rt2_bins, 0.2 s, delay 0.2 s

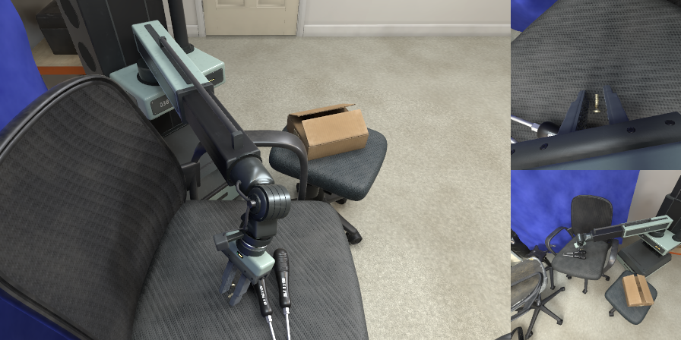R 773 -334 527, -2 -43 -90, -100 5 0, 26. Camera 1037 -524 1251, -49 50 -72, 71 70 0

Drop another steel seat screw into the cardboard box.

0 128 128 128 128 128 128 250
